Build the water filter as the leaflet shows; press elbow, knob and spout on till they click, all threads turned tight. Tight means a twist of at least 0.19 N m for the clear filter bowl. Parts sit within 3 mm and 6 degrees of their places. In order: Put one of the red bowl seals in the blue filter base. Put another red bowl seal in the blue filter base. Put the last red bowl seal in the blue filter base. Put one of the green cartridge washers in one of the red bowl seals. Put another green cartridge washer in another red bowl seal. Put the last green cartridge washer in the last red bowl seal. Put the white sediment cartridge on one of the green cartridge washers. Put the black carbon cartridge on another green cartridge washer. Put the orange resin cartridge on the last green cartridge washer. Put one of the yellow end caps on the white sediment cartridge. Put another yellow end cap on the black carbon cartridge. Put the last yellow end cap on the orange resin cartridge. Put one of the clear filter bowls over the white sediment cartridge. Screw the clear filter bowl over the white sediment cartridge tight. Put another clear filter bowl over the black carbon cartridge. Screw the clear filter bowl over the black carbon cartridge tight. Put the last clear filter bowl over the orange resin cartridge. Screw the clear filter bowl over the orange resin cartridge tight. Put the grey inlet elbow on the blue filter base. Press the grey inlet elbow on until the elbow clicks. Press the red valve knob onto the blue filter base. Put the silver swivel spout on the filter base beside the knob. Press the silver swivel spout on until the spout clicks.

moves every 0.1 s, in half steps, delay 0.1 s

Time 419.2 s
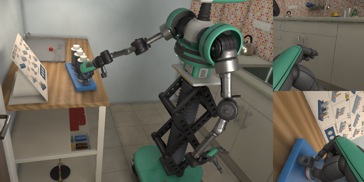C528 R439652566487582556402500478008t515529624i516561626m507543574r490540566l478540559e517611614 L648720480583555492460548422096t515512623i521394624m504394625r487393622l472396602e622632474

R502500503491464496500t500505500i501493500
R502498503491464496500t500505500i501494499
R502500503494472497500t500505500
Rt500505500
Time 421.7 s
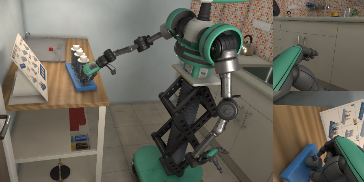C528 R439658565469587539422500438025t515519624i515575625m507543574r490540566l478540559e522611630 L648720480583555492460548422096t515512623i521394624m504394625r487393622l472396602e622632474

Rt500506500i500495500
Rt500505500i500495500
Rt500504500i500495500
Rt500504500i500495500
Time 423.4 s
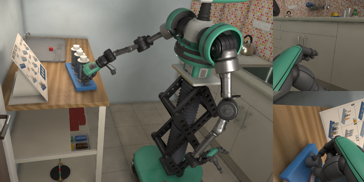C528 R439658565469587539422500438009t515530624i515565625m507543566r490540559l479540553e522611630 L648720480583555492460548422096t515512623i521394624m504394625r487393622l472396602e622632474

R499498498500512500500t505540479m500501498r500501499
hold
R500500500500504500500
Rm500501499r499501499l500501499
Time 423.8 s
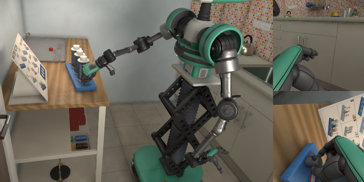C528 R439658565472587541418500443009t515530624i515566625m507544563r490541557l478541552e522611628 L648720480583555492460548422096t515512623i521394624m504394625r487393622l472396602e622632474

hold
hold
Rt502522493i503477492
Rt500499500i500499500m500499501r501500501l500499501
Ri500501500
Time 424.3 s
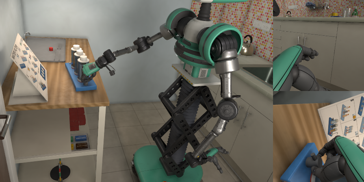C528 R439658565472587541417500444010t515531624i515566625m507545562r490542556l478542551e522611628 L648720480583555492460548422096t515512623i521394624m504394625r487393622l472396602e622632474

Rt500499500i500502500
Rt500499500i500502500
Rt500498500i500502500
Rt500492500i500506500m500500504r500498502l501499502
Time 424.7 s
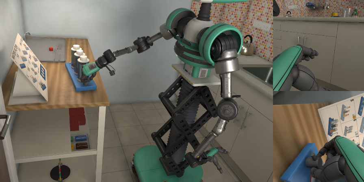C528 R439658565472587541417500444014t515527624i515569625m507544563r491542557l478541552e522611628 L648720480583555492460548422096t515512623i521394624m504394625r487393622l472396602e622632474

Rt500494500i500505500m500500506r500497503l501498503
Ri500502500m500499507r499499506l501499505
Rm499500506
R500492500m499500505r500500503l500499503
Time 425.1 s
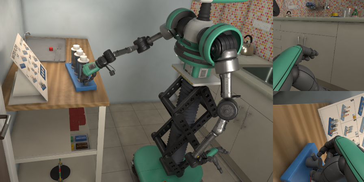C528 R439658565472587541417500444022t515521624i515573625m507543570r490540562l479539556e522611628 L648720480583555492460548422096t515512623i521394624m504394625r487393622l472396602e622632474

R498482501m500500502r500500502l500500502
R498472501m500500502r500500502l500500502
R500470500
R500476500t500505500i500494500r500500502
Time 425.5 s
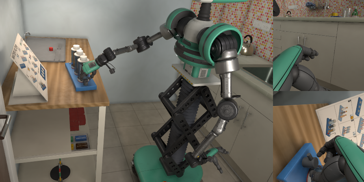C528 R439654565472587541417500444022t515521624i515573625m506543573r490540565l478539559e521611628 L648720480583555492460548422096t515512623i521394624m504394625r487393622l472396602e622632474

Rr500500501
R498498501502500499500i500494500
Rt500504500i500494500
Ri500494500
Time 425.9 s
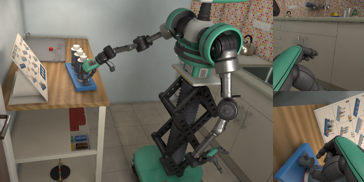C528 R439652565472587541417500444014t515526624i515567626m506543574r490540566l478539559e521610629 L648720480583555492460548422096t515512623i521394624m504394625r487393622l472396602e622632474

Rt500504500i501494500
Rt500504500i501494500
Rt500504500i501494500
Rt500504500i500494500
